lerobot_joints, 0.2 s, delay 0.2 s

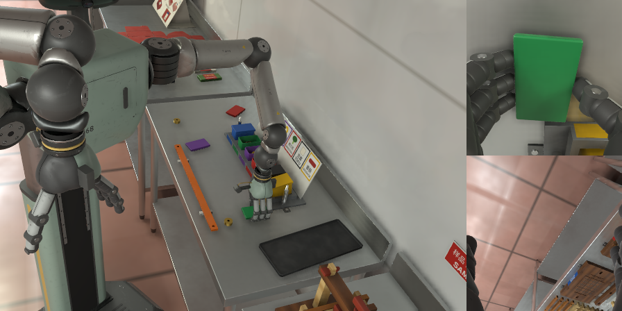R joints -14 147 35 101 -84 55 40, 456 -310 549, 0 0 -100, 0 100 0, 126, tips 0 -75 145, 23 74 147, 0 74 147, -23 74 147. L joints 85 77 -125 109 -51 -14 85, 354 442 18, 0 0 -100, -84 55 0, 50, tips 0 34 145, 23 -33 146, 0 -33 146, -23 -33 146. Torso joints 817. Base. Camera 961 -611 1101, -47 67 -58, 77 63 11
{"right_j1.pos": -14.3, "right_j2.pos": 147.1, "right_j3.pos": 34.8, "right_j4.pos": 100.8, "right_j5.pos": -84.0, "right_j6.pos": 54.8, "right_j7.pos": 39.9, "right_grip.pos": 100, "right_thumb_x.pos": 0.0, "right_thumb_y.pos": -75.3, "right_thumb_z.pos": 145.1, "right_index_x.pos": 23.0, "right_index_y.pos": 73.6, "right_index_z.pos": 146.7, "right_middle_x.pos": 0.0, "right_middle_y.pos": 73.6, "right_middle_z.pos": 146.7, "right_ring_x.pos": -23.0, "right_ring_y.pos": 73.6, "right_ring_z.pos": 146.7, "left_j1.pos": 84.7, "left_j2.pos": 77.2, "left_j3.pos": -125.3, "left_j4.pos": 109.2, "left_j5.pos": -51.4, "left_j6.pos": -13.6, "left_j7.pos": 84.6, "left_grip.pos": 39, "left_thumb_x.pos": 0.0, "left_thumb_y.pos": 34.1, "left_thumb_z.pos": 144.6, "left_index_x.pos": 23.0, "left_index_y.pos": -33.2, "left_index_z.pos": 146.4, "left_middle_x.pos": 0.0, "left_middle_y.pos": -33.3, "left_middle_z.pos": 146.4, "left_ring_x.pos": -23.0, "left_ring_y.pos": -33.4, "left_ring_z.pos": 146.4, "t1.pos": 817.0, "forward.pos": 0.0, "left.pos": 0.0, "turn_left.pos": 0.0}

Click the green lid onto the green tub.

{"right_j1.pos": -14.3, "right_j2.pos": 147.2, "right_j3.pos": 34.8, "right_j4.pos": 100.7, "right_j5.pos": -84.0, "right_j6.pos": 54.8, "right_j7.pos": 39.9, "right_grip.pos": 100, "right_thumb_x.pos": 0.0, "right_thumb_y.pos": -75.3, "right_thumb_z.pos": 145.1, "right_index_x.pos": 23.0, "right_index_y.pos": 73.6, "right_index_z.pos": 146.8, "right_middle_x.pos": 0.0, "right_middle_y.pos": 73.6, "right_middle_z.pos": 146.8, "right_ring_x.pos": -23.0, "right_ring_y.pos": 73.6, "right_ring_z.pos": 146.8, "left_j1.pos": 84.4, "left_j2.pos": 74.2, "left_j3.pos": -123.9, "left_j4.pos": 108.0, "left_j5.pos": -52.4, "left_j6.pos": -12.9, "left_j7.pos": 86.8, "left_grip.pos": 28, "left_thumb_x.pos": 0.0, "left_thumb_y.pos": 23.8, "left_thumb_z.pos": 143.0, "left_index_x.pos": 23.0, "left_index_y.pos": -25.7, "left_index_z.pos": 145.6, "left_middle_x.pos": 0.0, "left_middle_y.pos": -26.7, "left_middle_z.pos": 145.6, "left_ring_x.pos": -23.0, "left_ring_y.pos": -26.8, "left_ring_z.pos": 145.6, "t1.pos": 817.0, "forward.pos": -0.1, "left.pos": 0.1, "turn_left.pos": 0.0}
